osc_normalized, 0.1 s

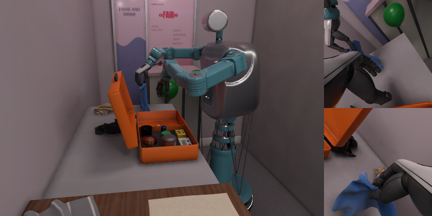R 533 -145 990, 1 0 -100, 98 20 1, 2, tips 15 34 125, 22 50 126, 4 52 126. L 415 23 952, 0 0 -100, -34 94 0, 55, tips 15 -12 125, 21 -82 126, 4 -82 126. Base. Camera 621 1407 1340, -13 -94 -31, -99 14 0

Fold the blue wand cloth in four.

[-0.006, 0.013, 0.063, 0.000, -0.003, 0.048, 1.00, 0.000, 0.000, 0.000, 0.000, 0.000, 0.000, 0.000, 0.000, 0.000, 0.000, 0.000, 0.000, 0.000, 0.000, 0.000, -0.14, 0.000, 0.000, 0.000, 0.000, 0.000, 0.000, 0.000, 0.000, 0.000, 0.000, 0.000, 0.000]
